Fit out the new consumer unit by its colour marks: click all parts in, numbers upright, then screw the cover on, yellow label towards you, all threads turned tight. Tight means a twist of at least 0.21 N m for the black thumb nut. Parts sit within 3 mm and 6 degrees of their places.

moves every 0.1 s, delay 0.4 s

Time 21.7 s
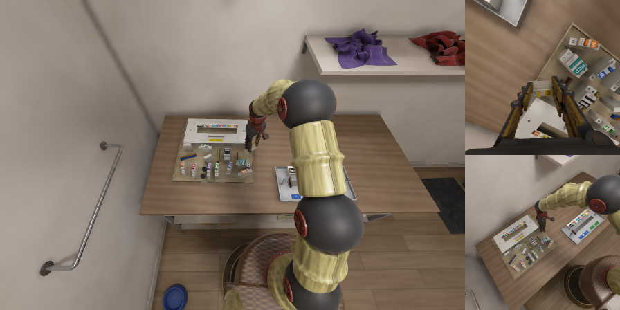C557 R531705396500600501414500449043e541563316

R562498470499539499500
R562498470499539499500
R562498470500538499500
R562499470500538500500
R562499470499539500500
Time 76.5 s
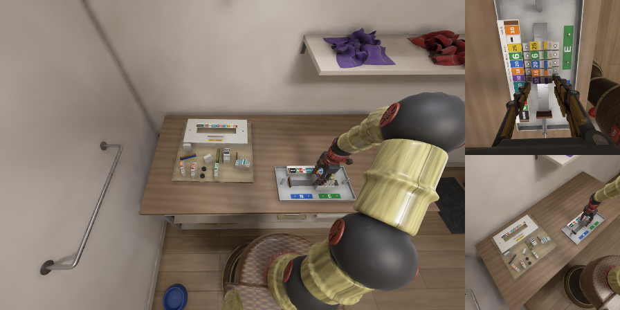C557 R610715352500600500501500400056e581558300

hold
R494489500500498500500
R486480501500495500500
R472476506500489499500
R458481509500483500500
R445488513500478500500
R437495515500475501500
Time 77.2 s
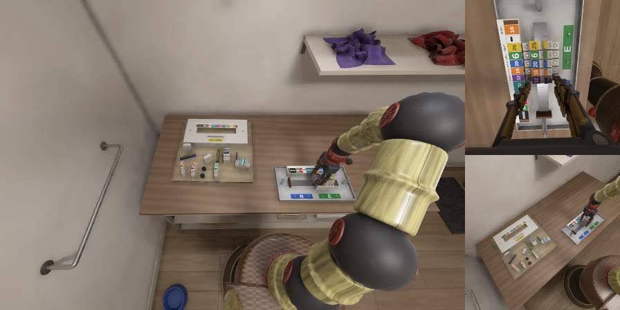C557 R608713352500600500503500400056e578556298

R433499516500473501500
R433499516500473501500
R433498516500473501500
R433498516500472501500
R433499516501472502500
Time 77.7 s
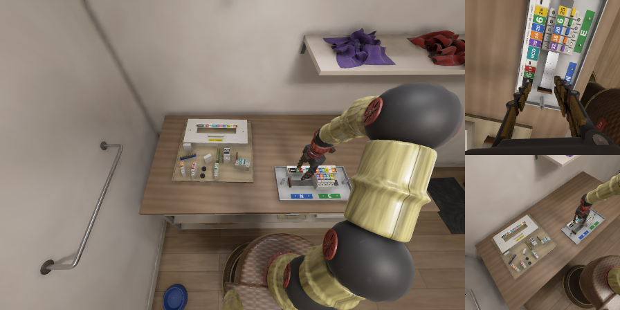C557 R587706358501600500532499405056e567552298

R433500516501473502500
R434501516500473502500
R435501516500473502500
R439502514500475502500
R447501512500478501500
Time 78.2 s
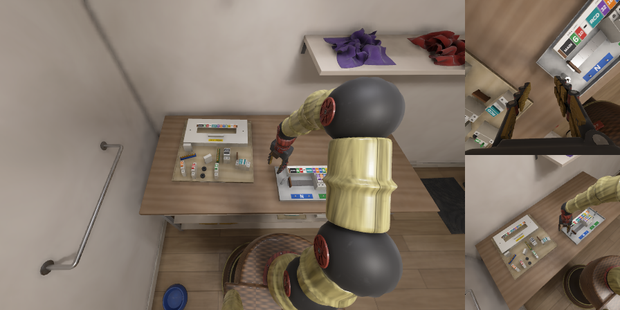C557 R553706366502600500573499432056e550553302

R462500509501484501500
R477499506501490502500
R490499502
R498499500500499501500
R501499499
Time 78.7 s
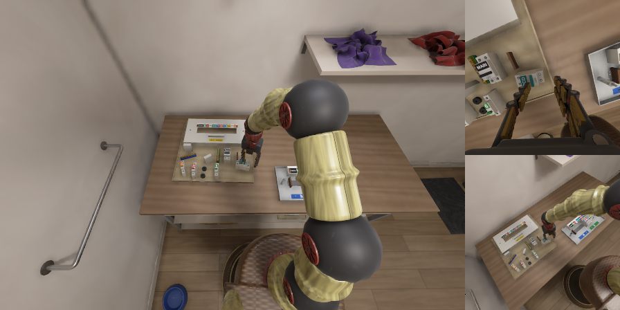C557 R519708374502600499596498473056e533558307

hold
hold
hold
R502498499
R503498499
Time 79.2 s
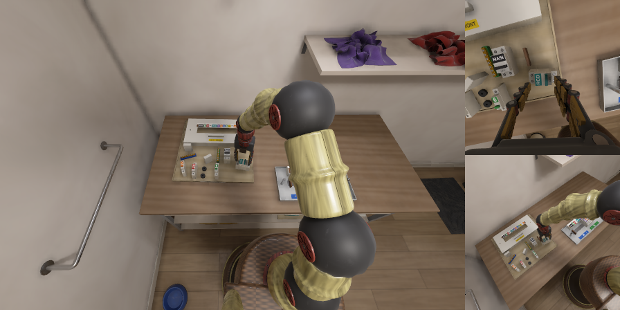C557 R515708375500600500598500479056e532559307

hold
hold
hold
R501502499
R501507499
R502514499500499500500
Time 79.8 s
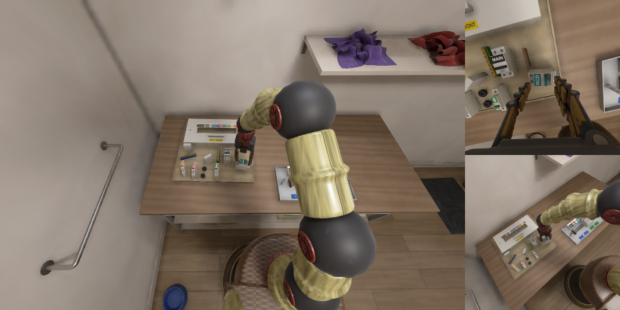C557 R515708375500600500598500479056e532558307

R502516499
R501515499
R501510499
R501505499
hold
hold
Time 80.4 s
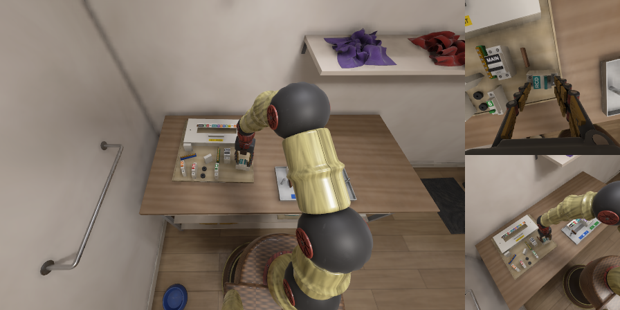C557 R516714375500600499598500480056e531562311

hold
R501498499500500500477
hold
hold
hold
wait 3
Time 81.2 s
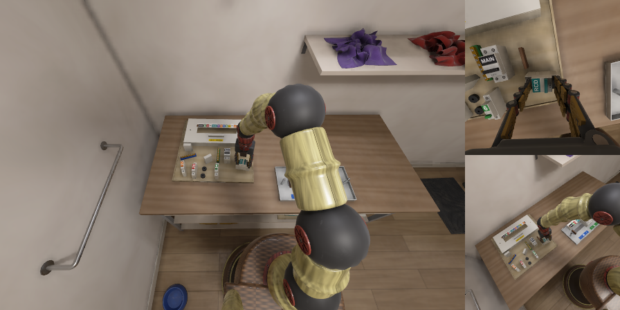C557 R516717375500600500598499480056e531563312

hold
hold
hold
hold
hold
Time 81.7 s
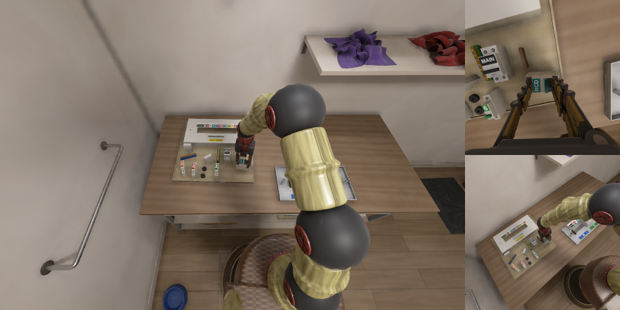C557 R516717375500600500598500480044e531563312

R507490497500502500500
R516479494500506500500
R530463491501513501500
R543453486500519500500
R555452483500524500500
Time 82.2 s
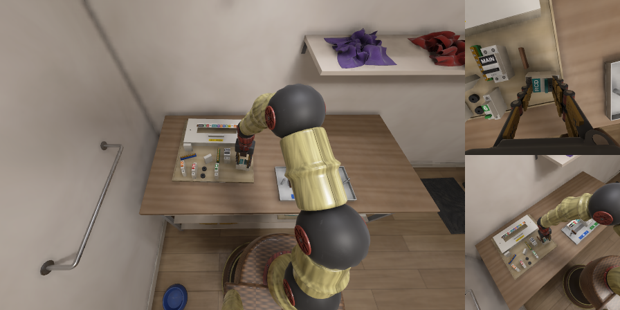C557 R516717375500600500598500480044e531563312

R562460482499527500500
R565476482499528500500
R565489482499528499500
R565497481499528499500
R565498482499529499500
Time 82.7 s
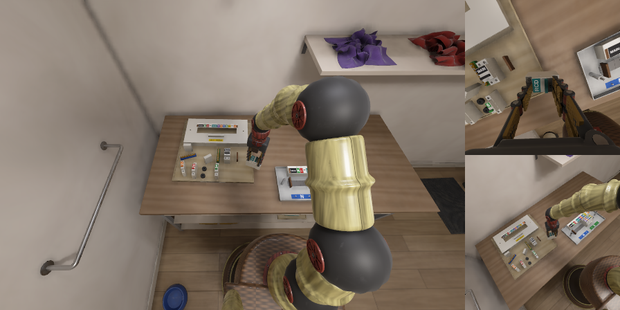C557 R535698370499600501587501451044e545549297

R565498481499529499500
R565499481500528499500
R565502482500528499500
R563508482499528499500
R554521484499524499500
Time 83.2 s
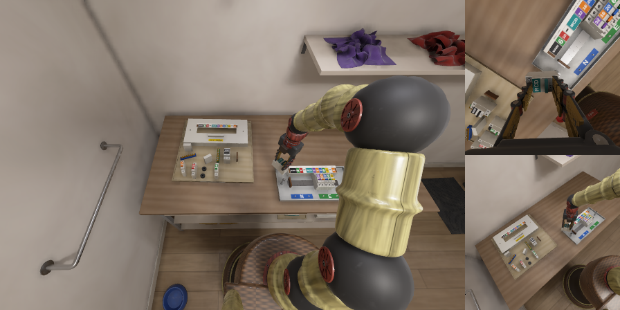C557 R568694361498600500553501415044e559546290

R543531488499519499500
R527530492499512499500
R514521496500506498500
R504509498
R499502497500501499500
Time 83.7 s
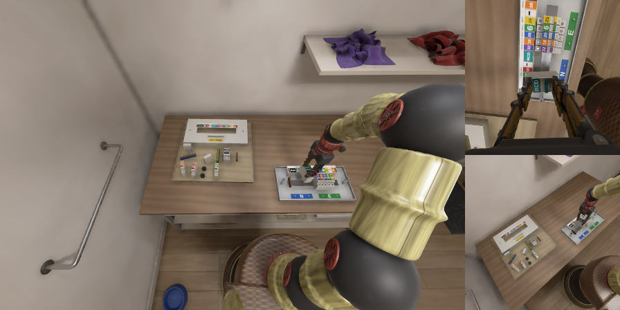C557 R598700353498600500509500400044e573550292

R499498499
Re503498507
R500498500
hold
R500499499
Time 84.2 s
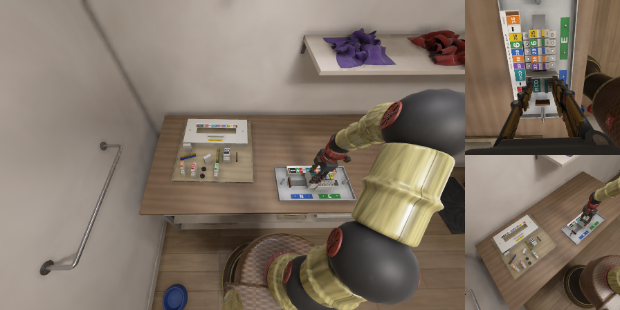C557 R603708351499600500501500400044e576553295

R504506500
R508515501
R507517501
R503514500501500499500
R500513500
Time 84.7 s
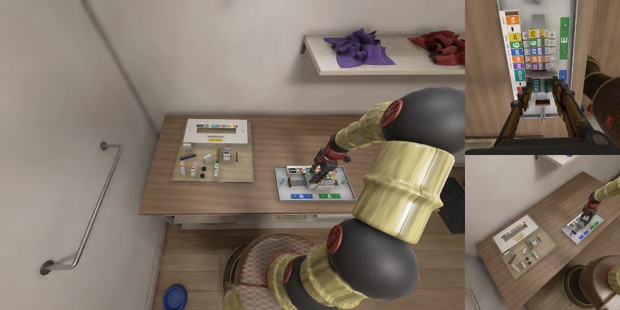C557 R604708351499600499501499400044e577554296

R499515498
R500517499
R500523499
R500524499
R500521499
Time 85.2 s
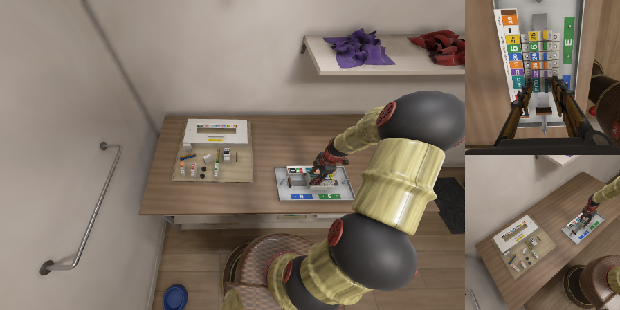C557 R606716352500600500501500400044e579558300

R500508498
R500495498
R500493498
R500492498
hold
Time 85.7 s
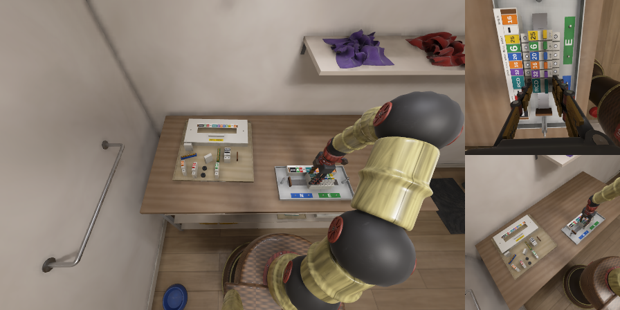C556 R607716355500600500501500400044e581560305

hold
R500493499500500500512
hold
hold
hold
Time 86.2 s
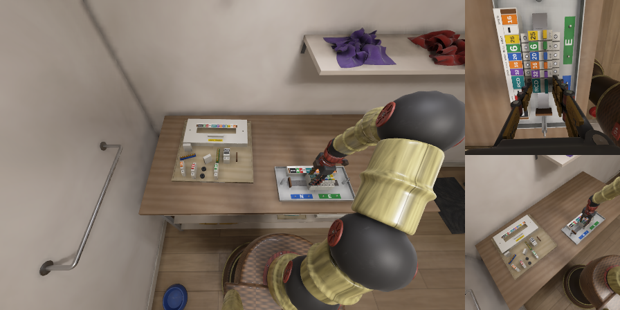C557 R606716351500600500501500400044e579558299

R499497498
hold
hold
hold
hold
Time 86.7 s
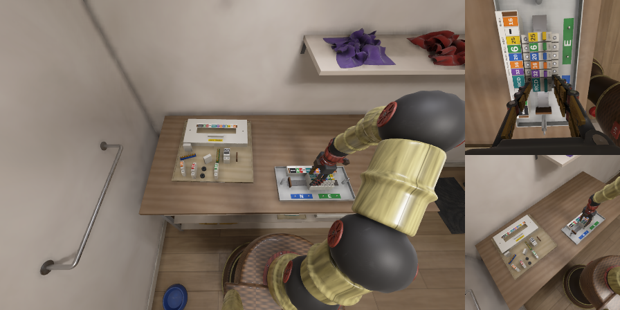C557 R606715352500600500501500400056e579557300

hold
hold
hold
R498499499
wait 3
R495490500500501500500
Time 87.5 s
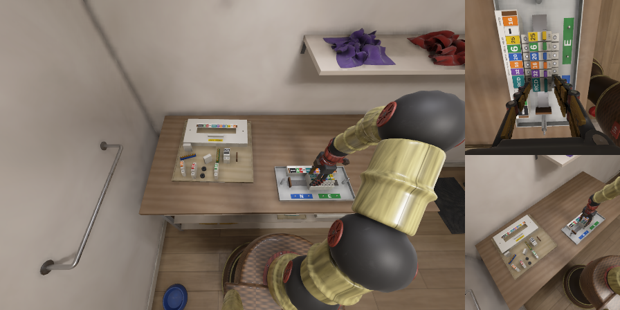C557 R606715352500600500501500400056e579557300

R489481502500503500500
R476475505500505500500
R463477507500507500500
R450484510500510500500
R441493512500512500500
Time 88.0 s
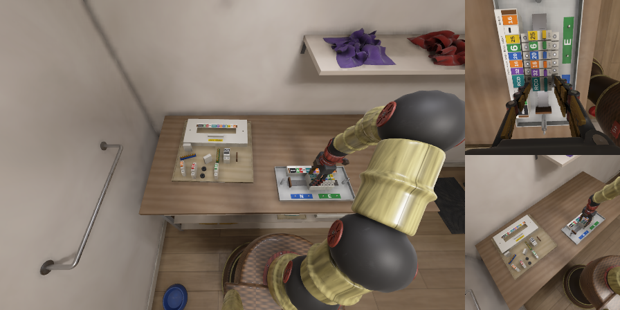C557 R604713352500600500500500400056e577555298

R437499513500513501500
R437499514500513501500
R438499513500513501500
R437498513500513501500
R437499513500513501500
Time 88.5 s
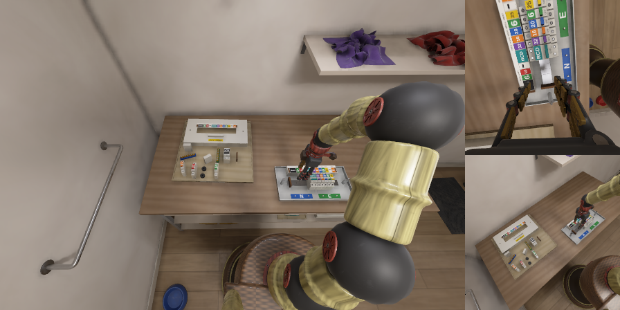C557 R582705357501600500484500401056e563551297

R438499514500513501500
R438499514500513501500
R438499514501513501500
R438499513501513502500
R438499513501513502500
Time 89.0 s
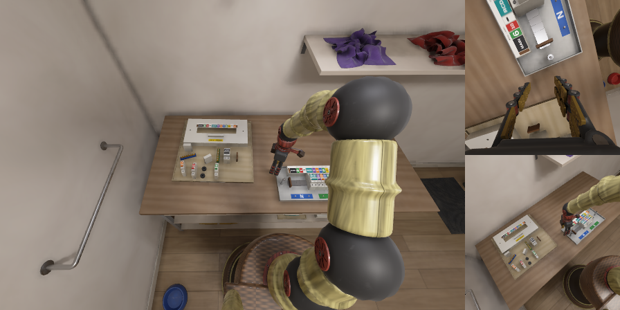C557 R553705364501600500463500407056e551551300

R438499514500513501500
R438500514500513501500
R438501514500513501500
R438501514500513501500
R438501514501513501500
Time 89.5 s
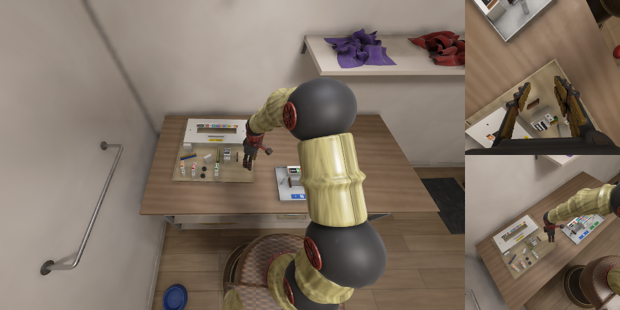C557 R518706371501600500441500419056e532556305

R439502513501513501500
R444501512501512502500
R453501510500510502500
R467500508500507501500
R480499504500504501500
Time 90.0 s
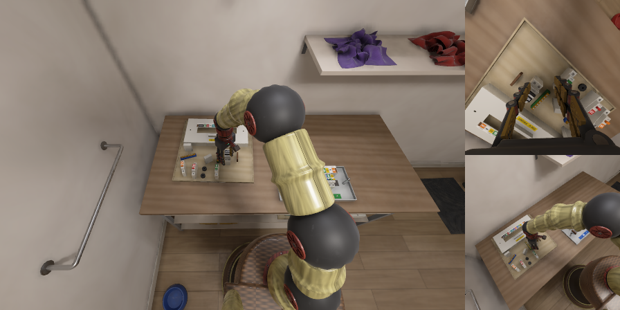C557 R486707378501600500424501435056e516564309

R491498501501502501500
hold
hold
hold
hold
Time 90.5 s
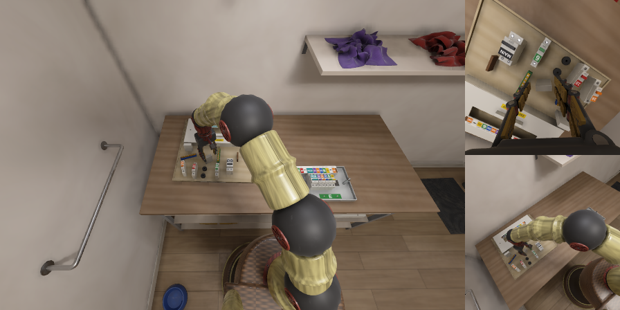C557 R468708382501600499416500446056e508570312

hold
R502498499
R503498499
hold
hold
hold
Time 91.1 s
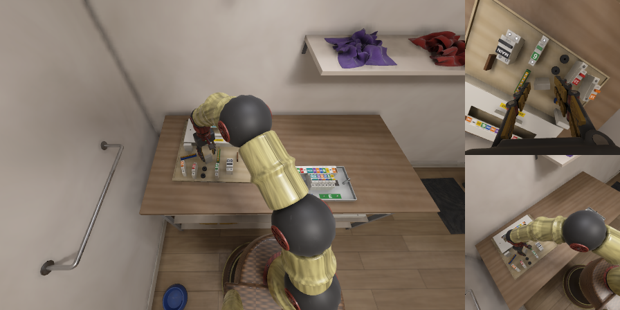C557 R467708383500600500416500447056e508570312

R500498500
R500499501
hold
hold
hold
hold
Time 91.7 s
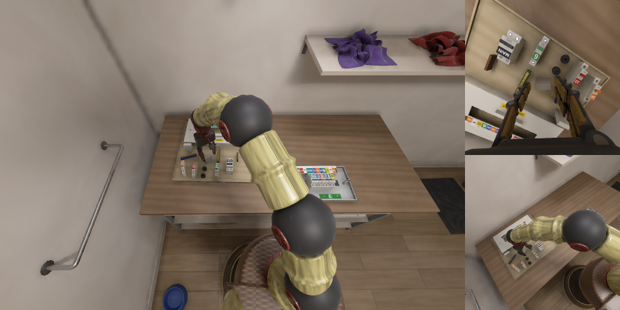C557 R468708383500600500416500446056e508570312

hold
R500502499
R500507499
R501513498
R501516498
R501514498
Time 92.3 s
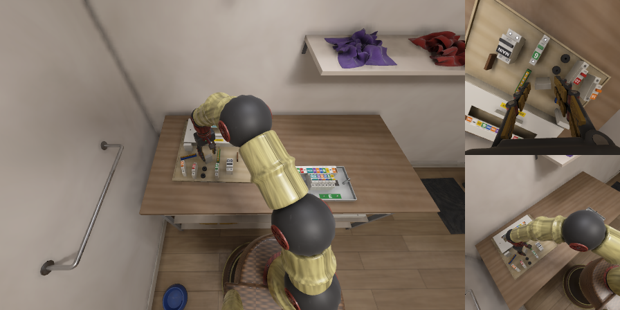C557 R467708384500600500416500447056e508570312

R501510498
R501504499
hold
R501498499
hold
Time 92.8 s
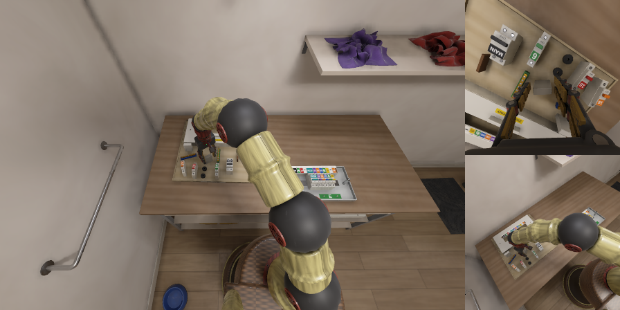C557 R467715383500600500416500447056e507574314

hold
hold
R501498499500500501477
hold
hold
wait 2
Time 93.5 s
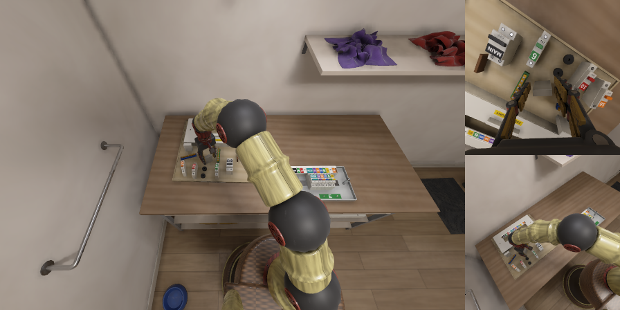C557 R467717383500600500416500446056e507575315

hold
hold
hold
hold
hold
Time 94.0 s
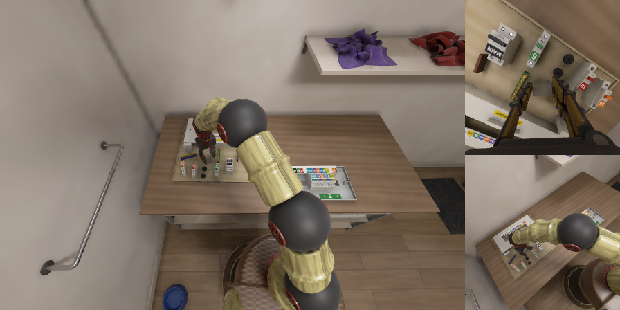C557 R468717383499600500415500447044e507575315

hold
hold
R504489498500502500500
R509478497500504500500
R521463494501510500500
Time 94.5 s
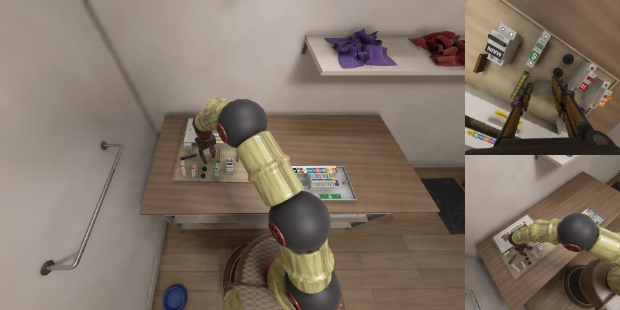C557 R467717383499600500416500447043e507575315

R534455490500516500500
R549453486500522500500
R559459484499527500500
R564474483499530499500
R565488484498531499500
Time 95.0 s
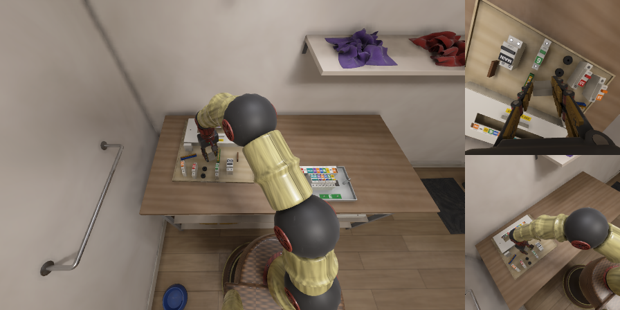C557 R475704381499600501409500458043e514564309

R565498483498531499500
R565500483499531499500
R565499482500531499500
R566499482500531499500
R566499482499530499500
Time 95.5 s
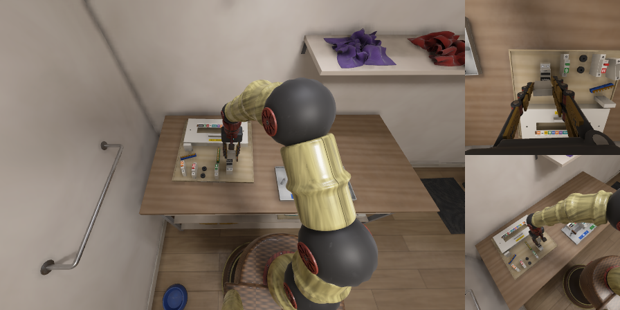C557 R503693375499600500400499503043e527553301

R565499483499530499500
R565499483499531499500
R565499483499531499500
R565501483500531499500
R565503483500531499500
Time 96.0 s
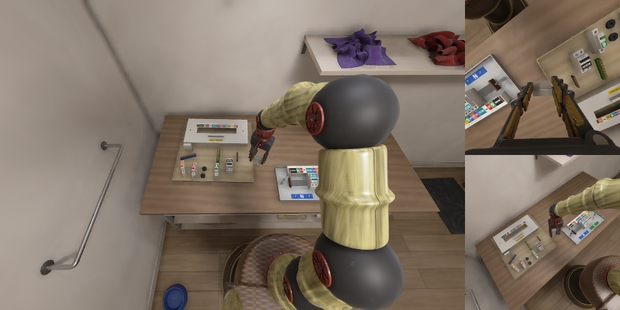C557 R535693366499600500416499554043e542547294

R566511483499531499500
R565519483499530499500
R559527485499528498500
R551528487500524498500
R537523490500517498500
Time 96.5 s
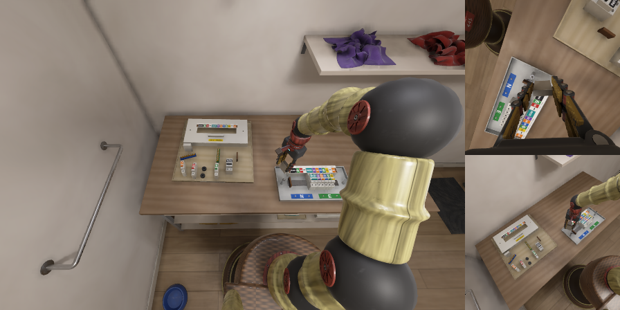C557 R568694358498600500457499590043e556545289

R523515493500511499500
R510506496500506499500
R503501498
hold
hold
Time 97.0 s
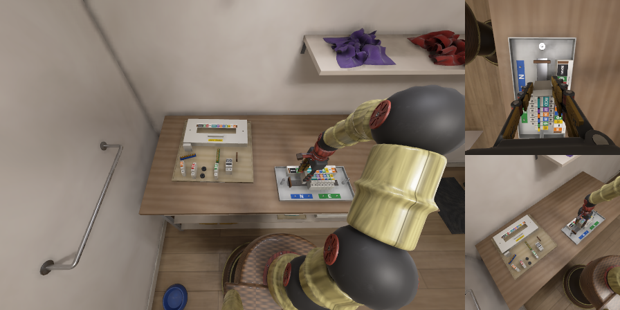C557 R593707352499600500497500600043e570552295

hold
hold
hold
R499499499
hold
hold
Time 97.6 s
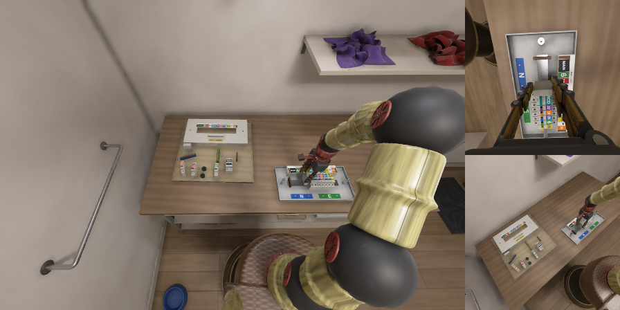C557 R594708351500600500500500600043e571552295

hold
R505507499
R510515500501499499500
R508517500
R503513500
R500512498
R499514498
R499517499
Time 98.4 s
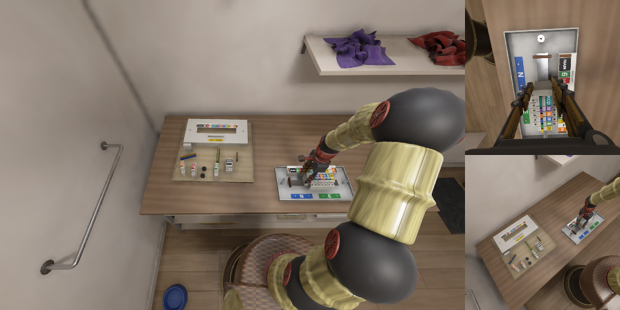C557 R596711352500600500499500600043e573554297

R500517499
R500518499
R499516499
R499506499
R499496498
